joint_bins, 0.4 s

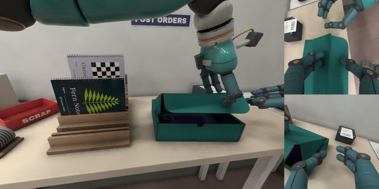R joints 13 77 -17 121 24 -26 126, 521 -325 924, 86 28 -43, 40 -89 22, 22, tips 0 -20 146, 12 19 147, -12 19 147. L joints 94 16 -66 81 69 -68 83, 485 -194 947, 23 -42 -87, -97 -4 -24, 43, tips 0 31 145, 12 -26 146, -12 -30 146. Torso joints 465. Base. Camera 200 4 1053, 93 4 -36, 4 -100 0

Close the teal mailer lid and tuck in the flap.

232 115 67 69 251 85 54 44 128 128 128 128 128 128 128 128 128 127 128 128 128 128 128 128 83 128 129 128 128 127 128 128 128 128 128 128 128 128
